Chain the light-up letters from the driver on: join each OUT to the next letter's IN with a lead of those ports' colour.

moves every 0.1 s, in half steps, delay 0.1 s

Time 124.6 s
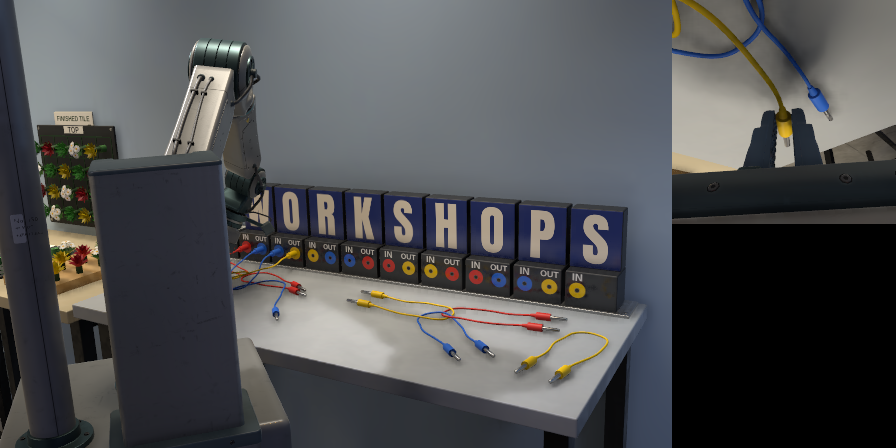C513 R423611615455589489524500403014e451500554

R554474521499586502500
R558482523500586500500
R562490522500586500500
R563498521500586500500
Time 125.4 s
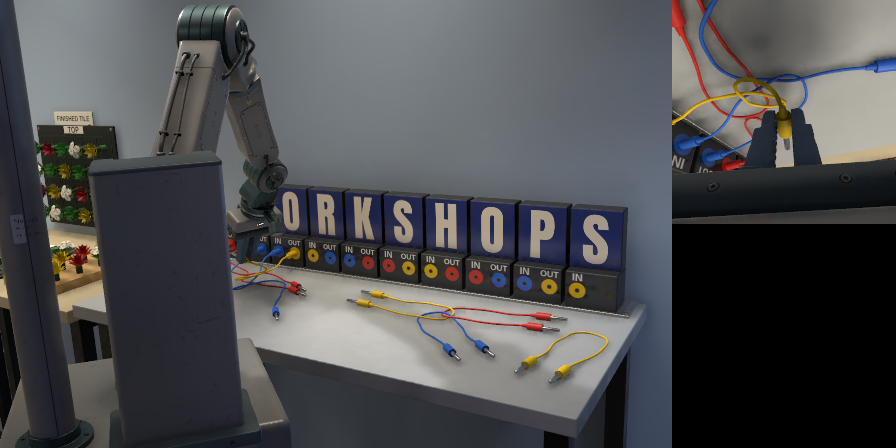C513 R446605623474588539418500443013e450488540

R564510523499586502500
R563512525497586501500
R559516525497584501500e396526545
R554518526498580499500
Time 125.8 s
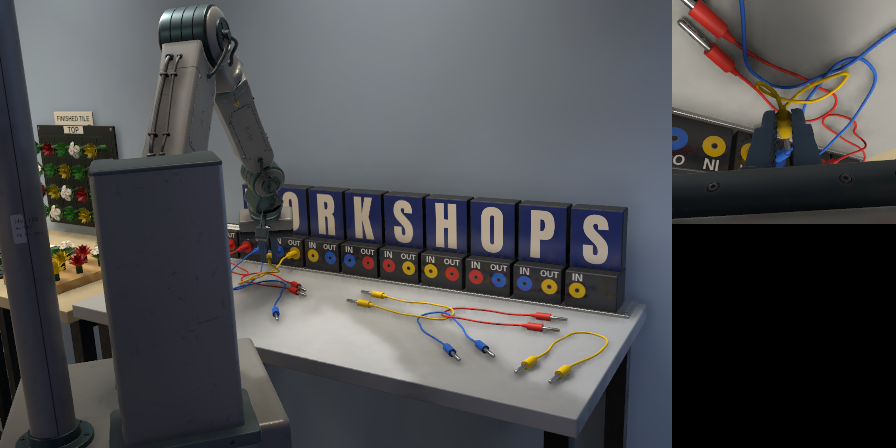C513 R459607628499589546400499500013e441489543

R547516527500568500500
R539514526498554499500
R532514523498536499500
R520512521501522498500
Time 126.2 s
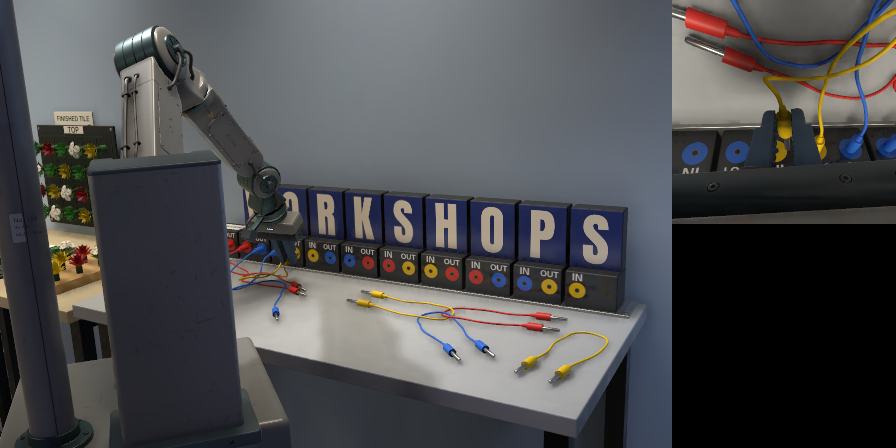C513 R469609633521589541411500546013e421498553

R511508511
R505502504
hold
hold
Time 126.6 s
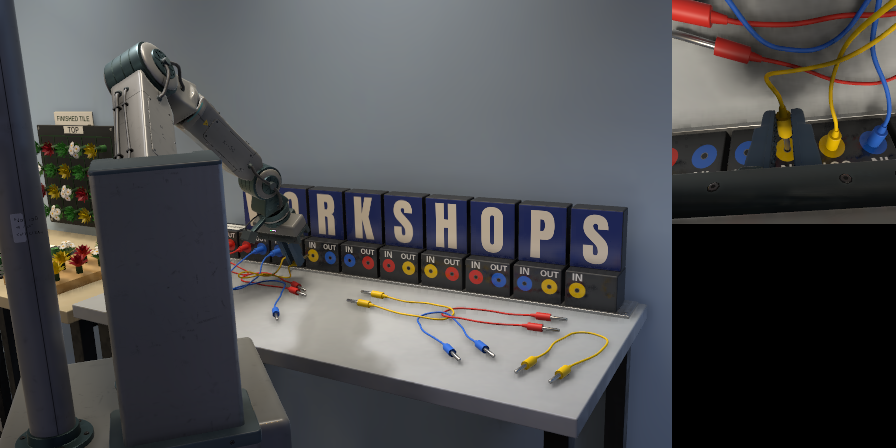C513 R472611636526588540416500554013e417503557

hold
R504502506
R510504513
R514506519
R513502520
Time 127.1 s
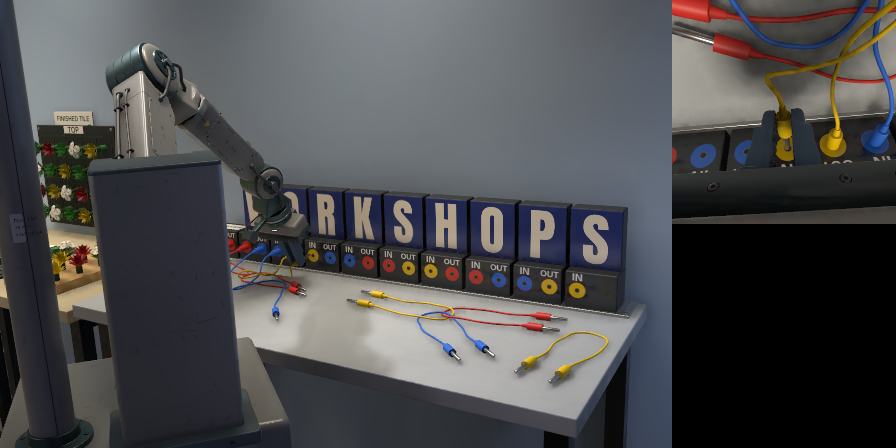C513 R473611637526588539416500554012e417504558

R513500520
R515498521
R515500521
R513498520
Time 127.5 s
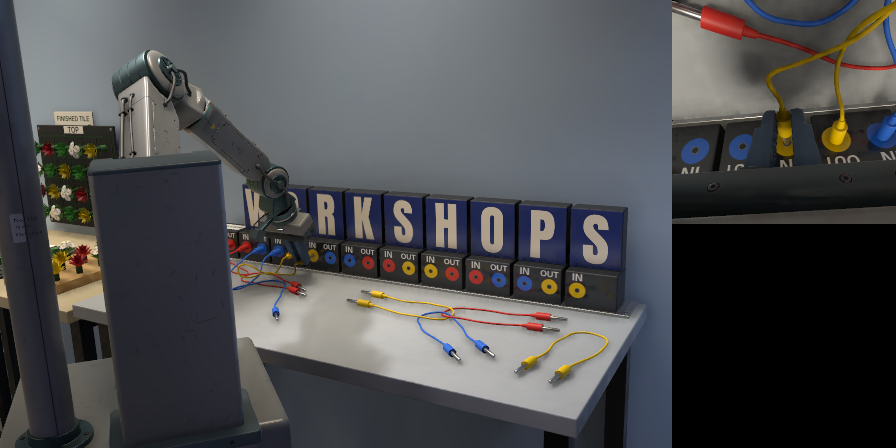C513 R475612641525588539416500554013e419507561

R515498523
R513500520
R515500521
R518500526503500499500
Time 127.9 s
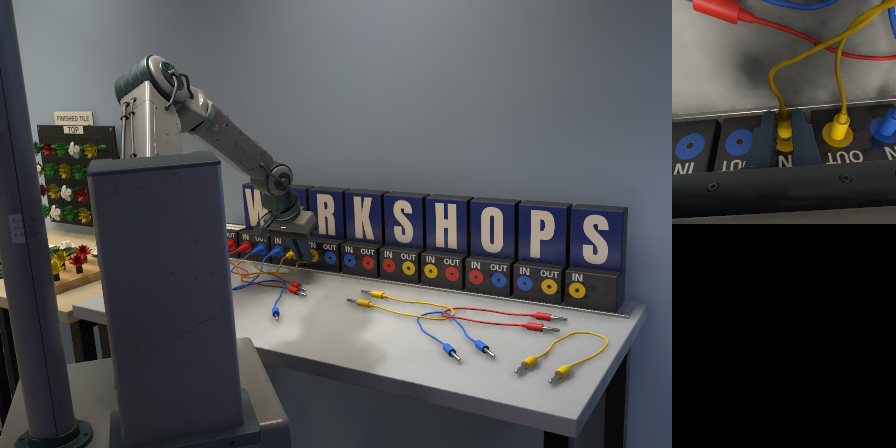C513 R477611643525589538416500554012e419509562

R520500532
R522500532
R516500524
hold
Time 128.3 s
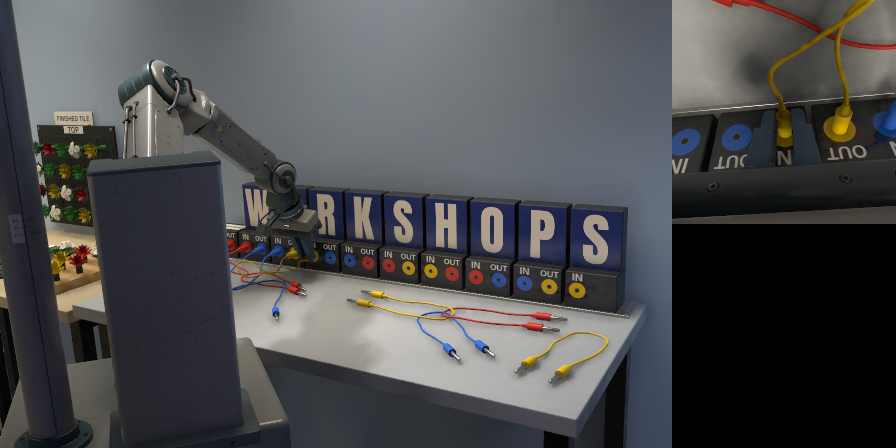C513 R478611646524590537416500554013e420511564

hold
R506500507
R499500497
hold
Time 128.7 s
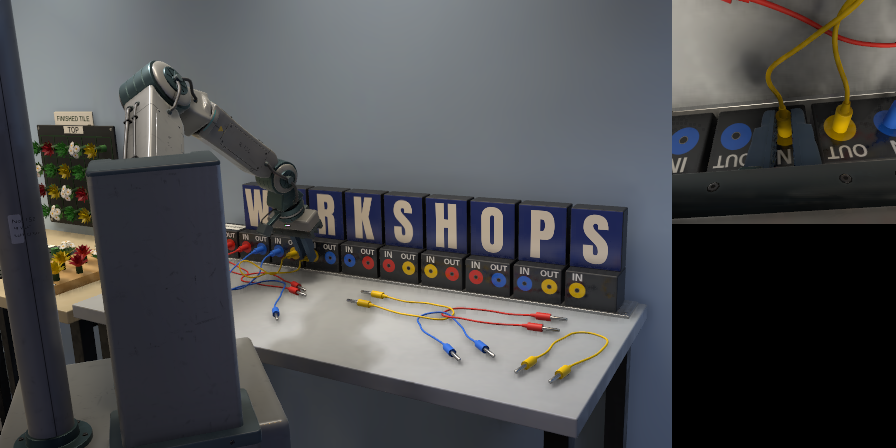C513 R478612646524590537416500554013e420511564

R500500496
hold
R499500497
hold
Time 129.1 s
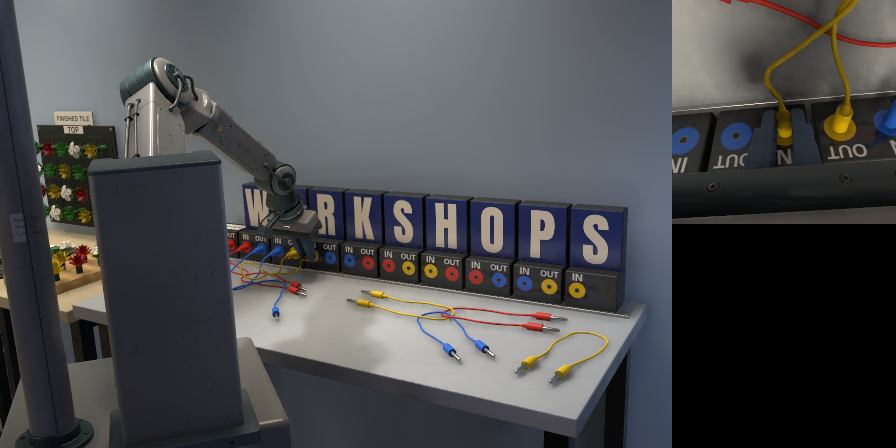C513 R478612646525589539416500554012e421510563

hold
hold
R498500495500502500526
hold
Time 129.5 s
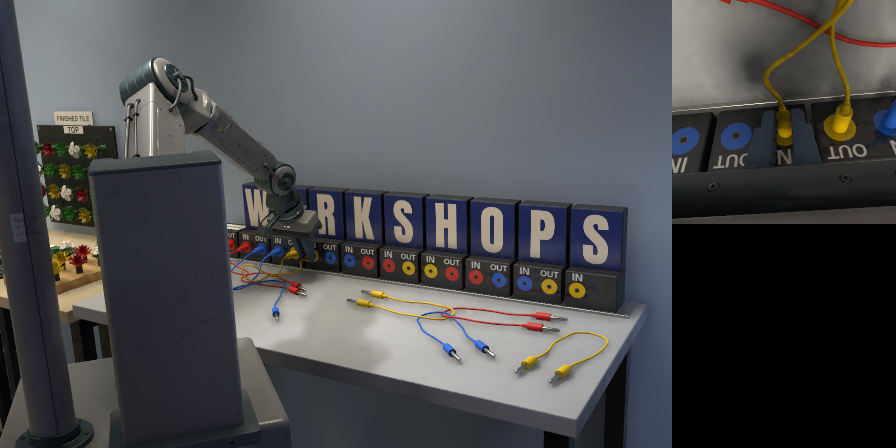C513 R478612646525588539416500554012e420510563

hold
R502498501
R501496498
R496480488500506500500
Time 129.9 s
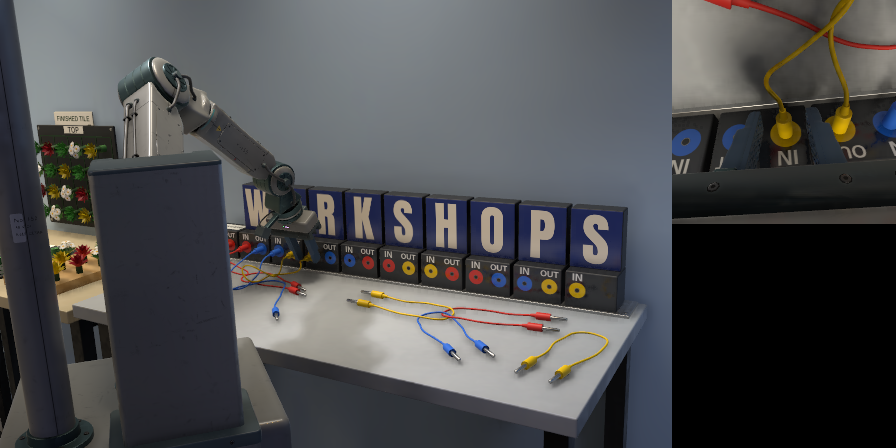C513 R478611645525588539416500554038e420509563

R489464474498516499500
R488460459497542501500e414510483
R488466448497566501500e386538489
R488474439498580499500e383558492
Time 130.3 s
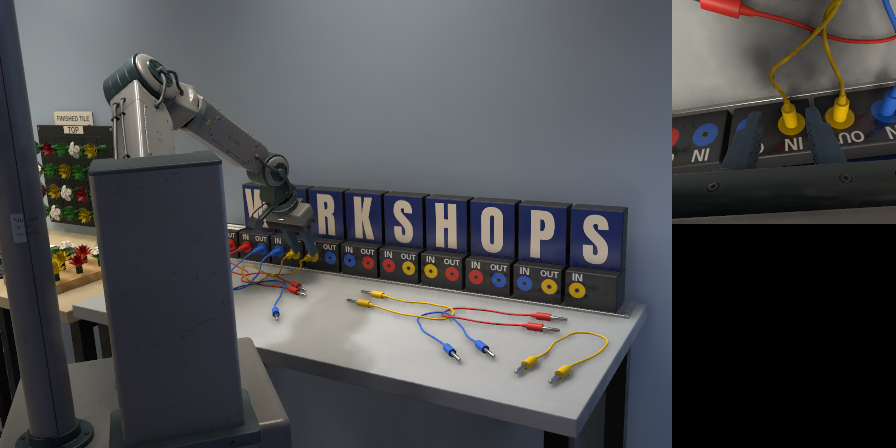C513 R477606641530589535424500565038e412509560

R490480434498586499500e398568496
R491488430498588499500e418572502
R489496429497586501500e438570505
R486502428497586501500e456564508
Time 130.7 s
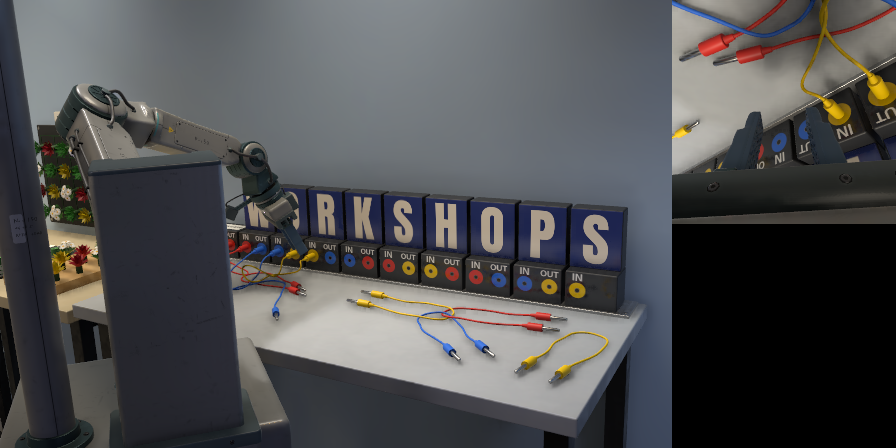C513 R474601628544589514471500596038e391521559

R486504428497586501500
R485506429498586499500
R482506431498586499500
R480506430497586501500
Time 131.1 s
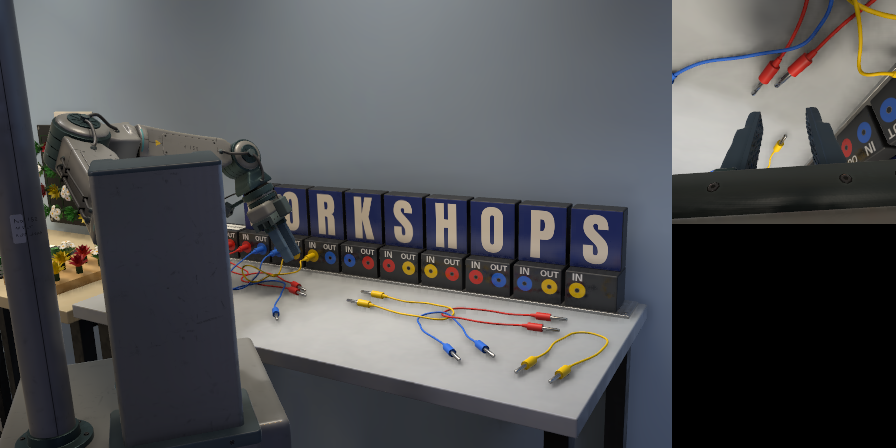C513 R471601614543589487530500596038e384532561

R480506432497586501500e506530517
R479508434497586501500e508530518
R476508435497584501500
R478508442499574502500
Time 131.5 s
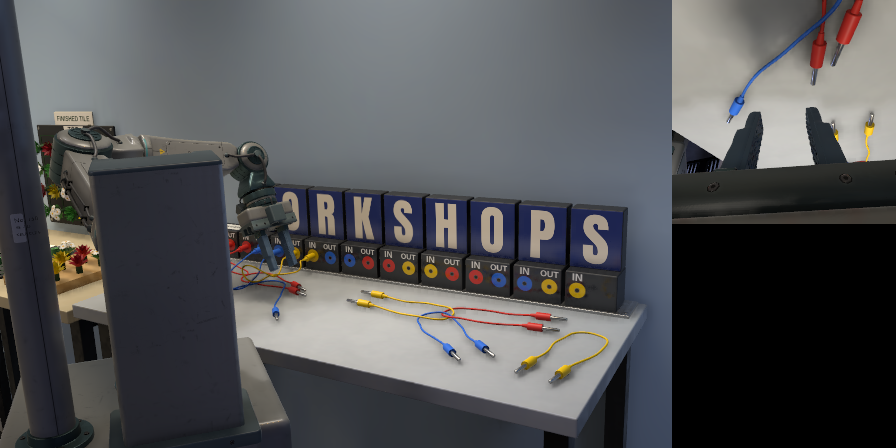C513 R467602600528589465578500562038e385538564

R481508451500562500500
R484506464500546500500
R489504474500530500500
R495502485500514500500
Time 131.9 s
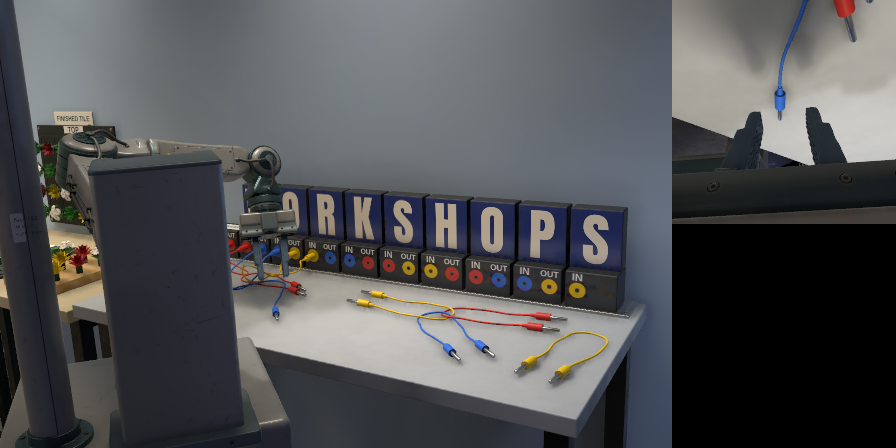C513 R463604590510589456598500522038e386539565

hold
hold
hold
R505518487497500501500
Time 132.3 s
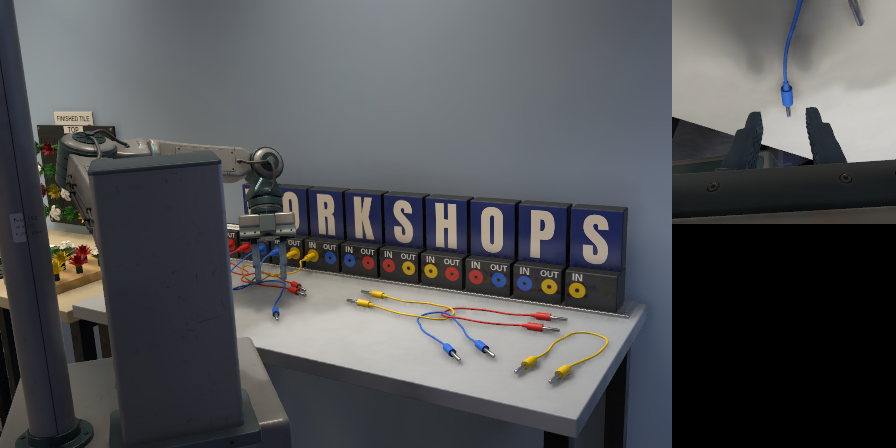C513 R462604588507589456599500516038e386539565

R508538473e496524505
R511558468496500500500
R507564471496500499500
R506554481
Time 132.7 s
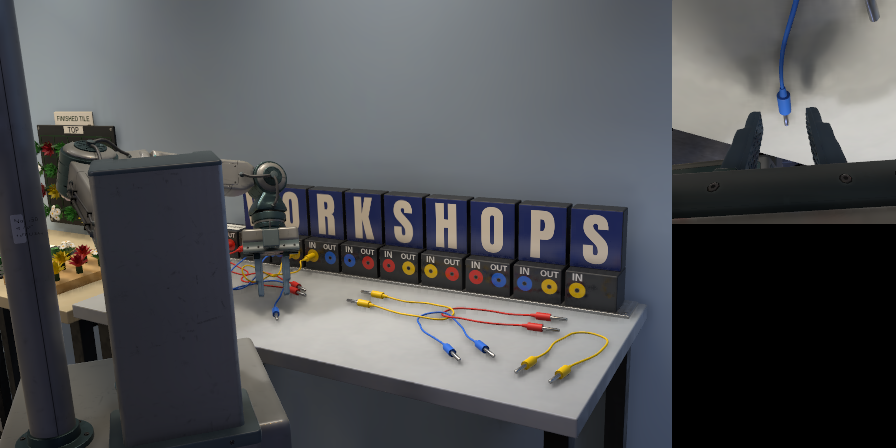C513 R464613583507588454599501516038e386543566

R504538491
R501520496500500500500
hold
hold
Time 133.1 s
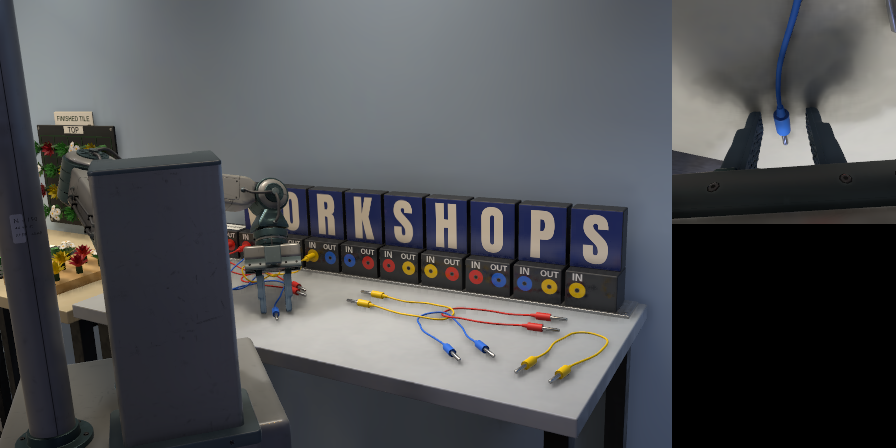C513 R464619581507588453599500515038e385547567

R500506500499500502462
hold
hold
R493506497
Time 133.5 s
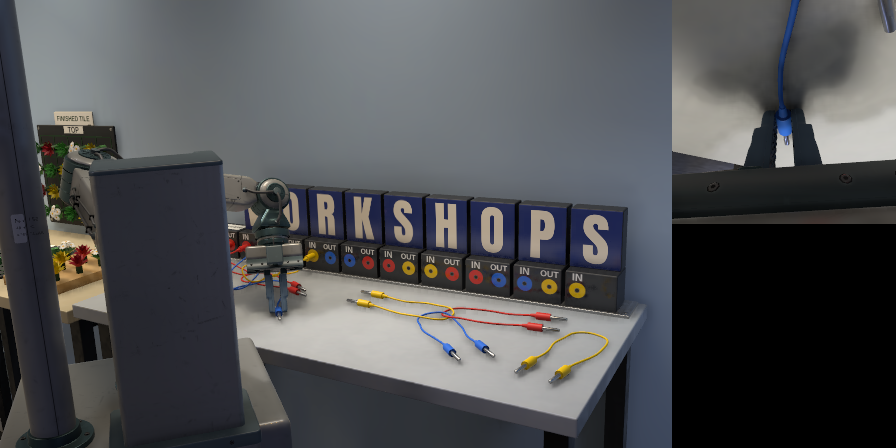C513 R465619581508588453599500515013e386547567

hold
R494506498
hold
hold
R497484501499490502500
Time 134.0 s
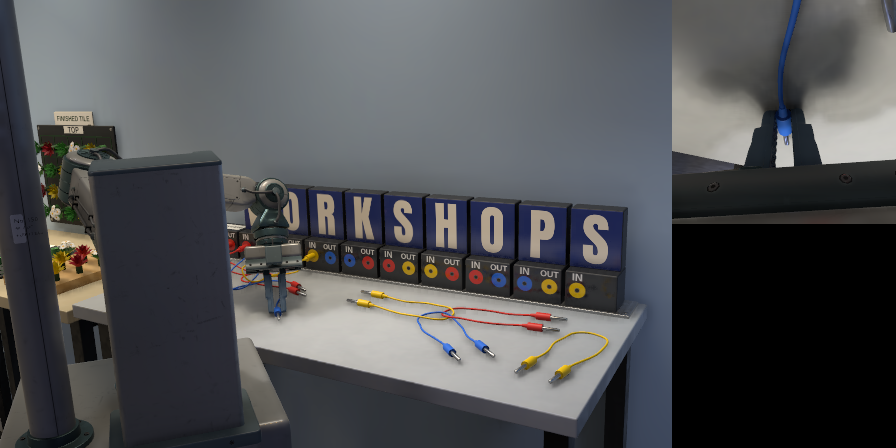C513 R465619581508588453599500515013e386547567

R502462505499478502500
R511444515502452501500e477468476
R518444526502430501500e469466469
R521454540500416500500
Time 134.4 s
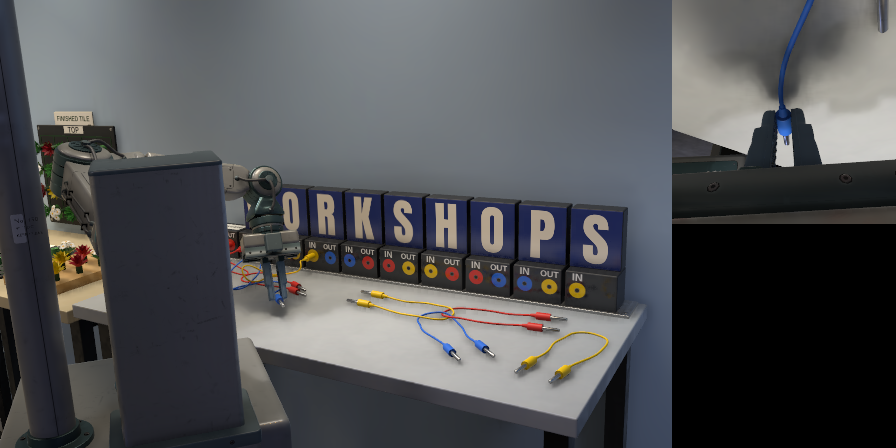C513 R466611583517588456593501538012e383543564

R522466552501414498500
R526480560503414499500
R526490564502412501500e494464478
R525498568502412501500
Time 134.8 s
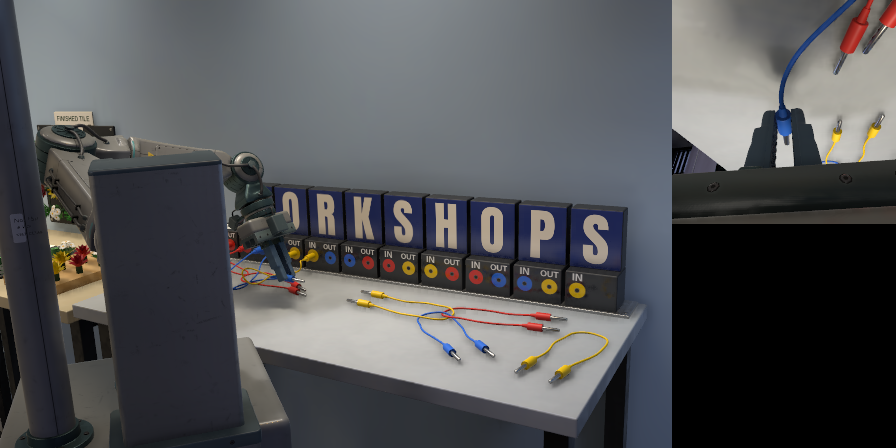C513 R470605594539588474555500583013e379535558

R522502569503412499500
R520504568503412499500
R521506566502412501500
R520510568502412501500
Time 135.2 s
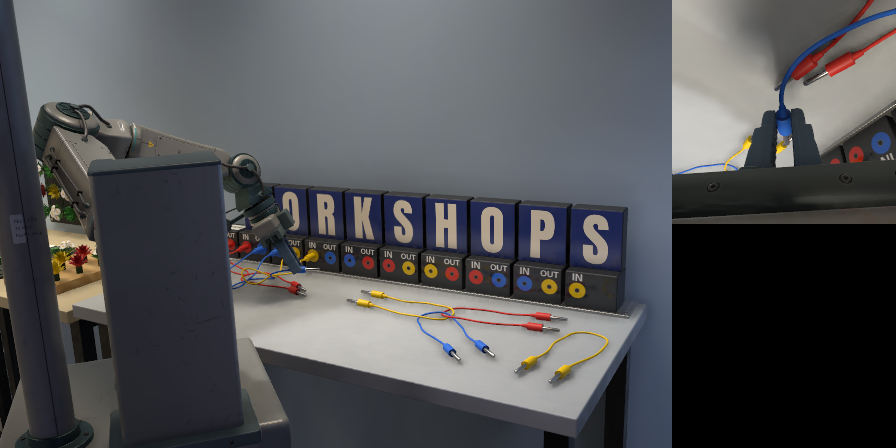C513 R475605608548588501497501600013e382525555

R521510566502412501500
R518510563502414501500
R517510560502418501500
R515508553504430500500
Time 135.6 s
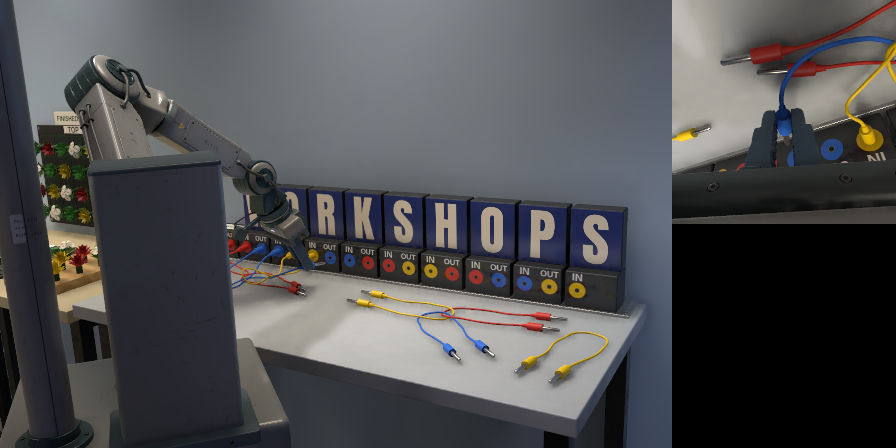C513 R479608620539588527441501581013e401508554

R514506546504444500500
R513506537502462501500
R512508529500478500500
R509506516500490500500
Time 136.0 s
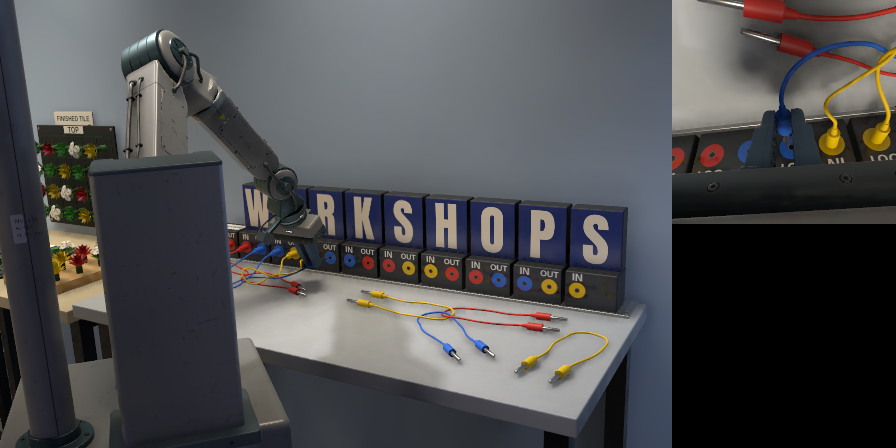C513 R482610629527588539417500556012e425498554

hold
hold
hold
hold
hold
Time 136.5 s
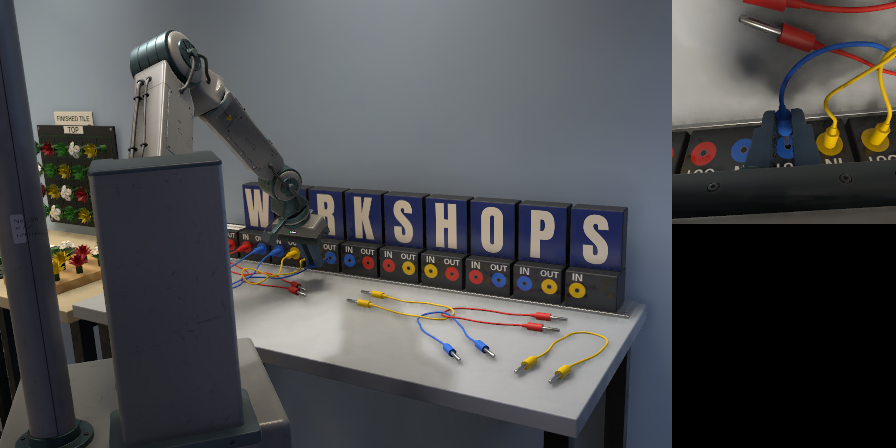C513 R483611630526588540416500554012e428499555

R502502505e494508509
R506504511499500502500
R510504517
R515502517
R515498521
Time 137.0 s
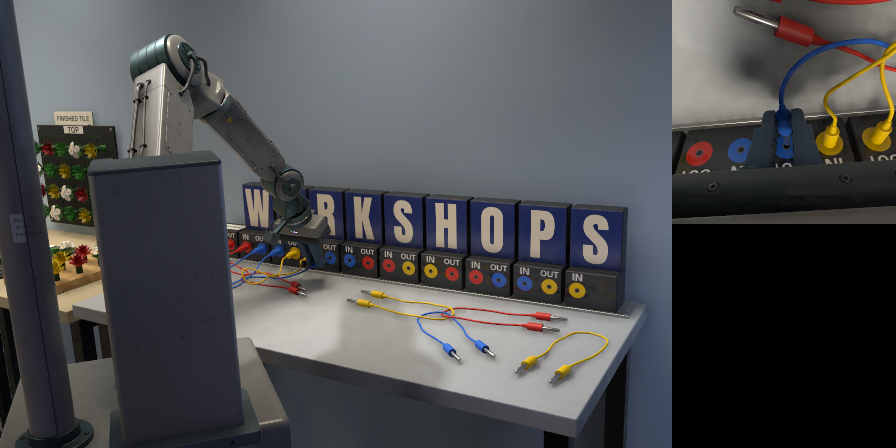C513 R484611632525588539416500554012e428501557

R513500520
R513500520
R512500518
R515498521
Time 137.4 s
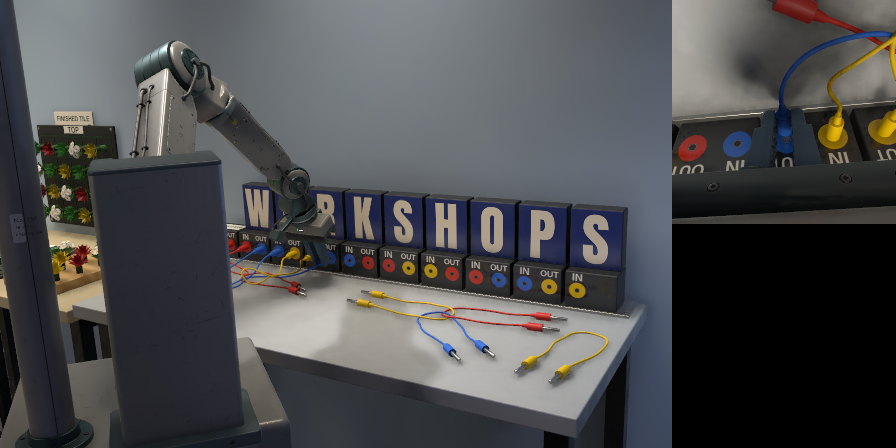C513 R486611636525589539416500554013e429503559

R514498519
R515498521
R518498526
R521498530
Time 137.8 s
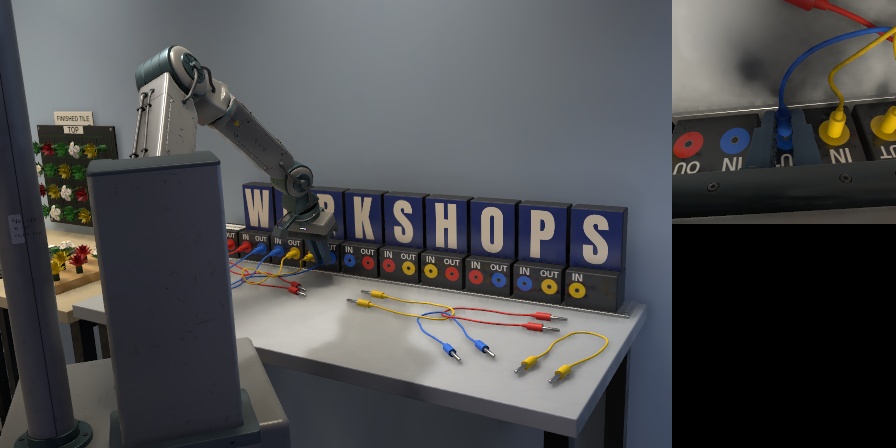C513 R487611637524589538416500554012e429505561

R521500530
R513500520
hold
hold
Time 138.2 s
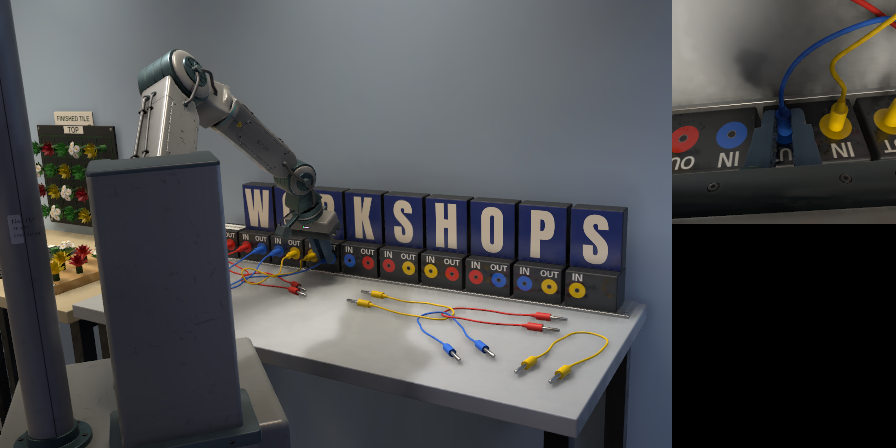C513 R489611639524589538416500554012e429507562

R505500509
R499500497
R498500495
hold
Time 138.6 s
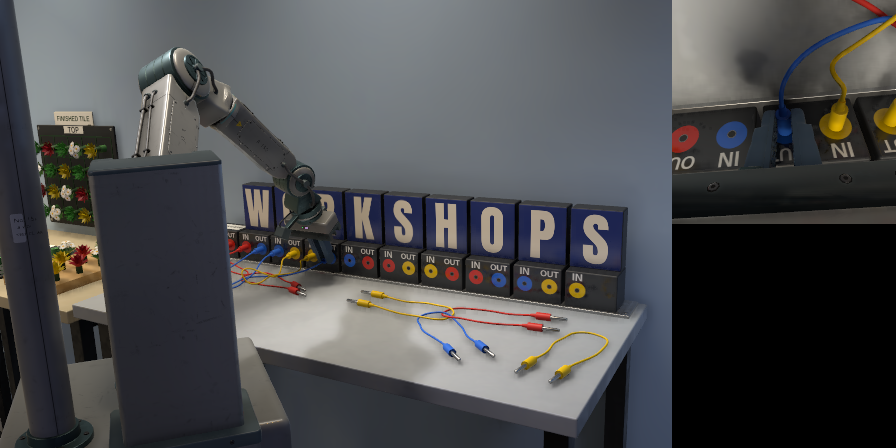C513 R489611639525588539416500554012e429506561

hold
R500500500500500500500 B500500500
hold
hold
hold
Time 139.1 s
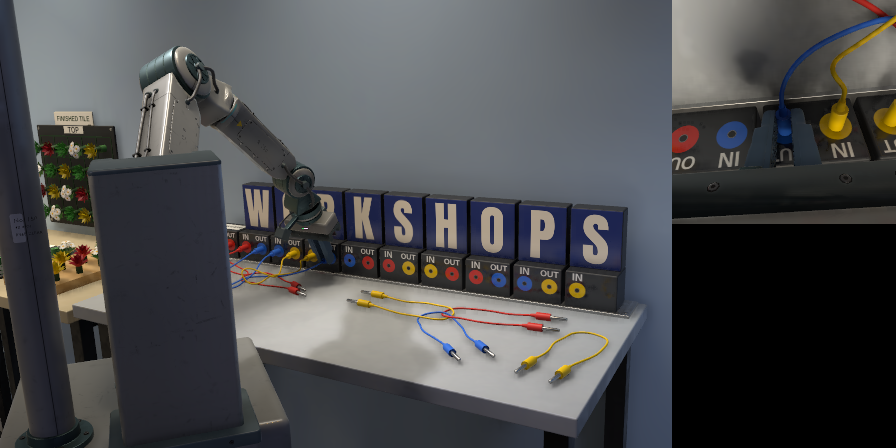C513 R489611639525588540416500554012e430505561

R501500498500500500526
hold
hold
hold
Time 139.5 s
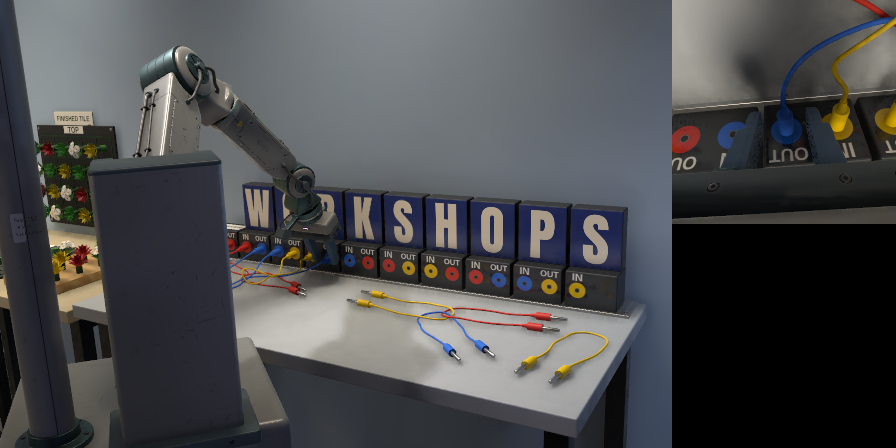C513 R489611639525588540416500554038e430505561

R497498501
R490482492500494500500
R478462480500484500500
R461454474500458500500
R448458475500432500500
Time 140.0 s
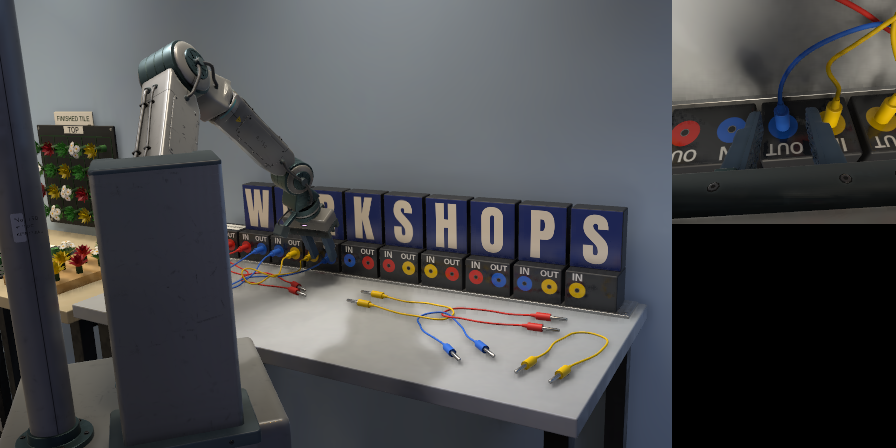C513 R487608638523588541413500550038e430501558

R442466477500414500500
R436474477501408498500
R432484477501408498500
R430492476500408500500e544494481
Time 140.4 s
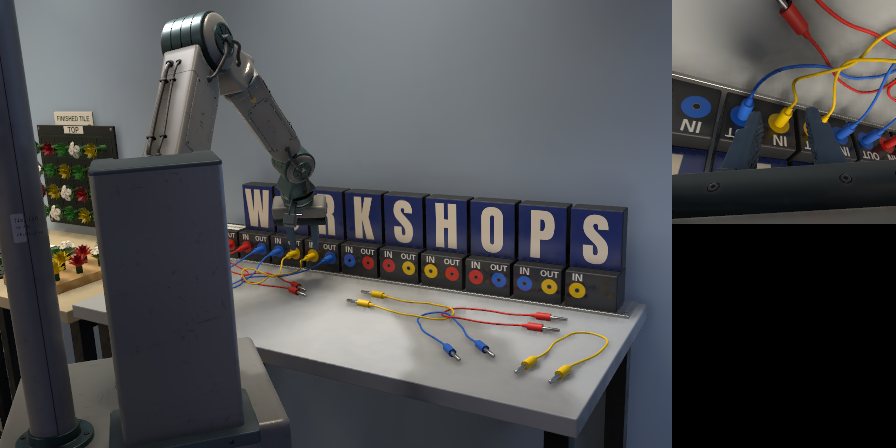C513 R475601633500589546400500499038e446491545

R430498475500408500500
R430502475500408500500
R433504473500408500500
R435504474498408499500
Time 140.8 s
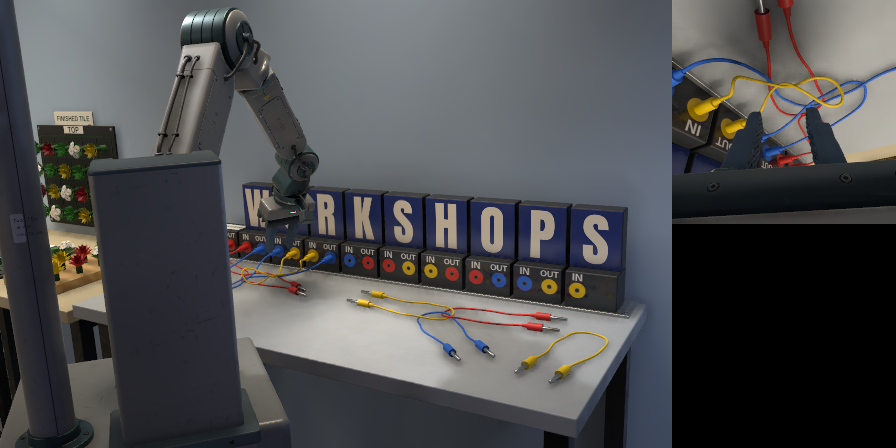C513 R461601628472589537420501439038e453490543

R434506472498410499500
R435506470500410500500
R439506469500410500500
R442506468500410500500
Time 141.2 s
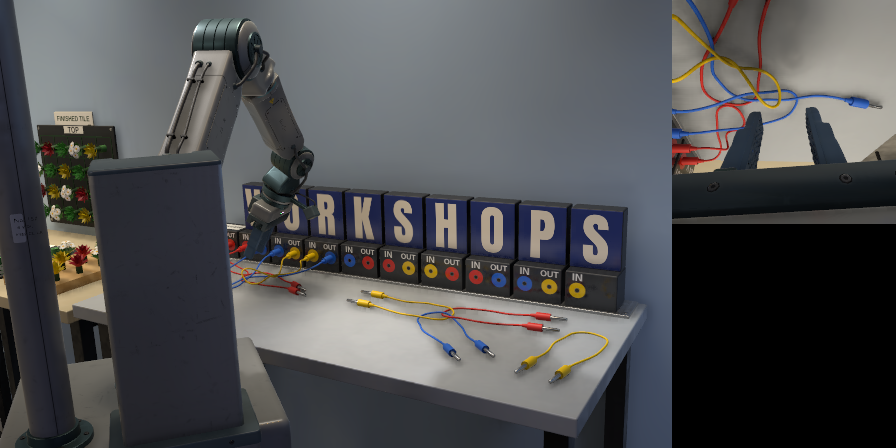C513 R448602622456589513472500404038e456494547

R442506468501410498500
R443508469501410498500
R449506471501418498500
R456508474498428499500
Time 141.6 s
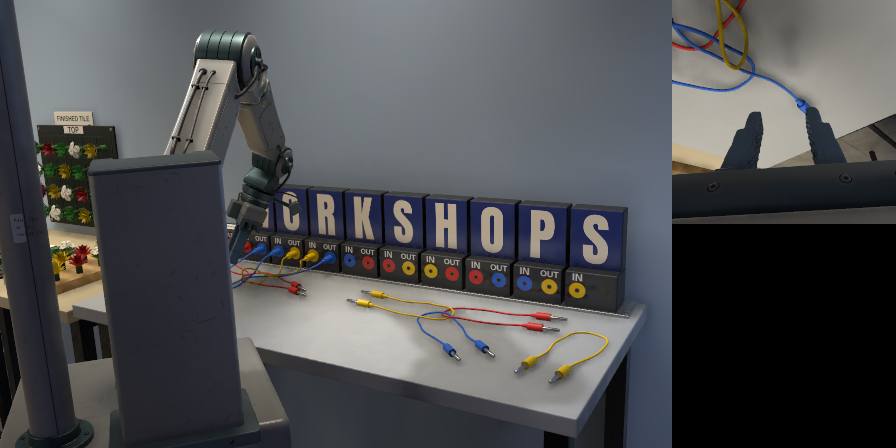C513 R436603616457589485535501406038e454499553

R465506480498446499500e473512519
R474506485500462500500
R484504492500480500500
hold
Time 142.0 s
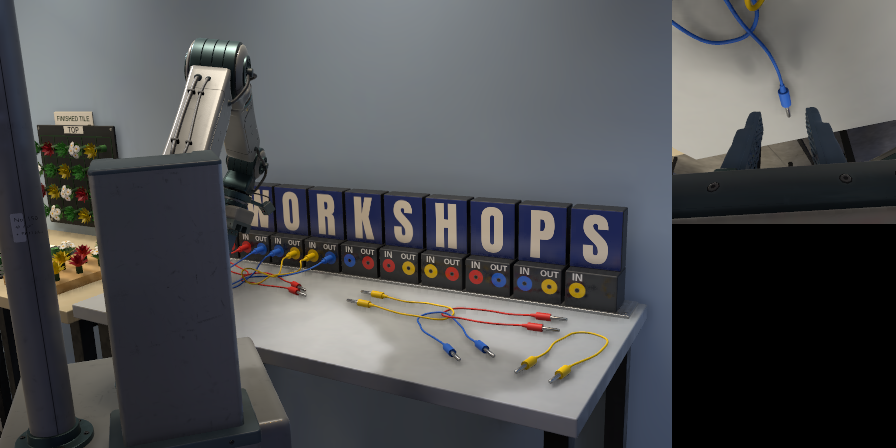C513 R428604611467589468569500428038e449501557

hold
R494510493500500500500
R486524486
R478542479499498502500
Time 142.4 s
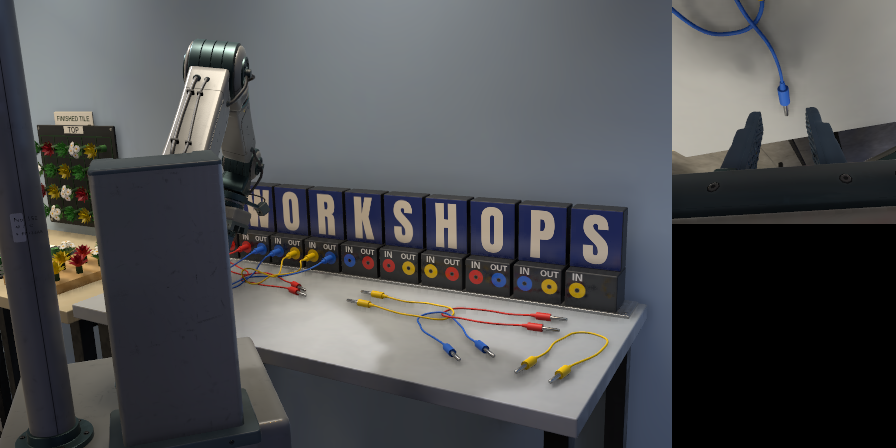C513 R427605611468589467572500430038e448501557

R475554477
R480556479499498502500
R486548486
R494536493
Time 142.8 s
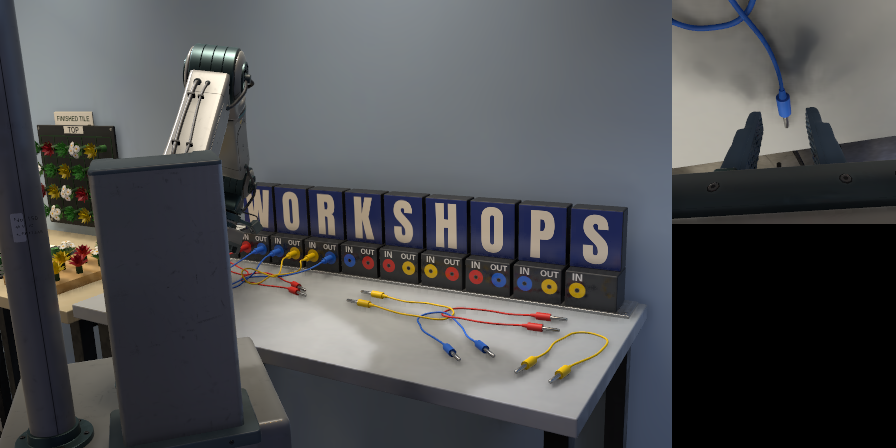C513 R423615606468589466573500431038e448504559

R496524499
R498512499
hold
hold
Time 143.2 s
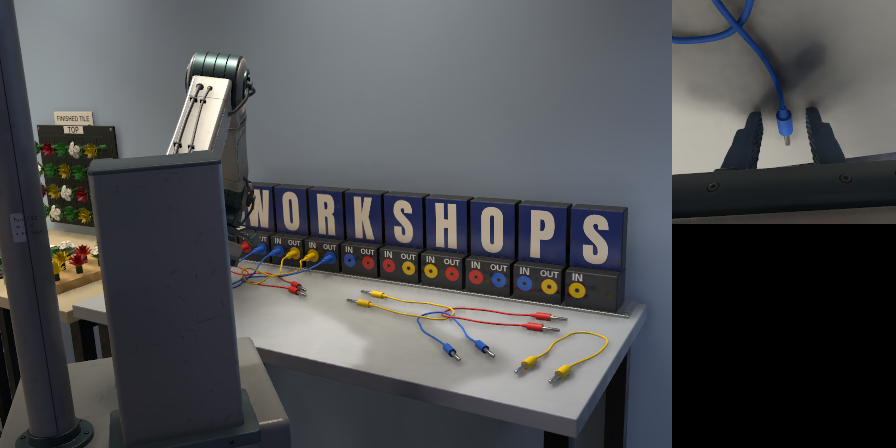C513 R422620605468589466573500431038e448506561

R500500500500500500462
hold
hold
hold
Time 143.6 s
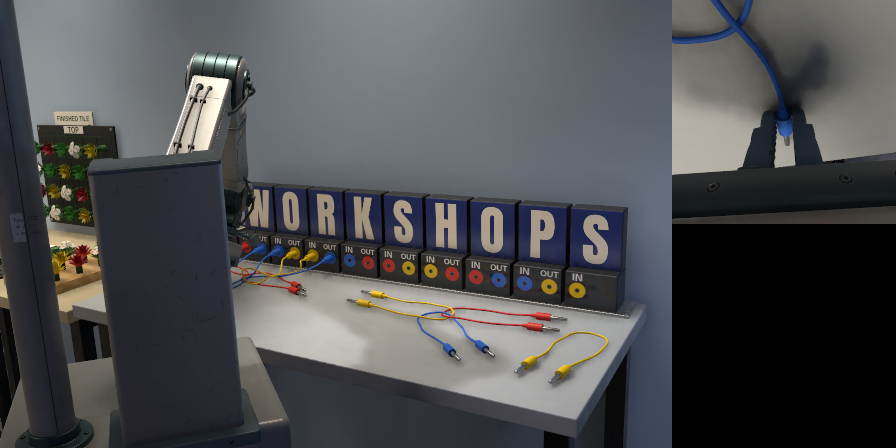C513 R422620605468589466573500432013e448506561

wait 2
R504478501500510500500
R508454501500522500500
R522440504500546500500
R535444505499568502500
